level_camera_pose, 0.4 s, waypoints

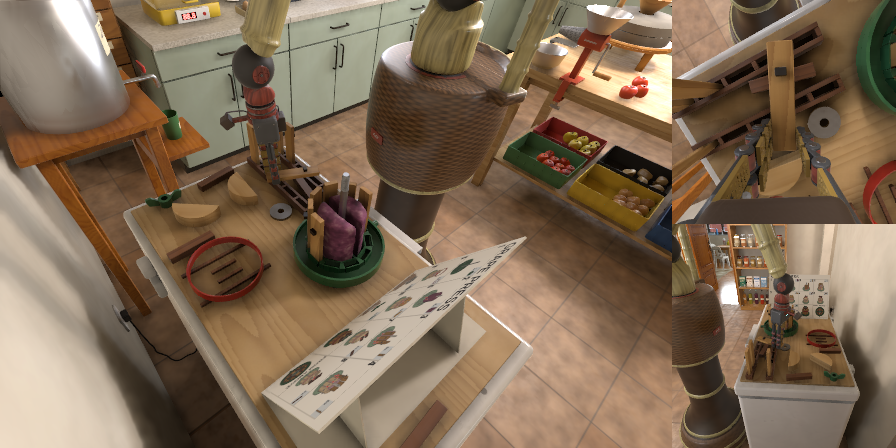R -127 581 713, 7 100 5, 29 3 -96, 31. Base. Camera 674, 4 73 68, 100 -6 0
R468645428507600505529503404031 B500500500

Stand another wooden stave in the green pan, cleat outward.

R467634425495597523509523403018
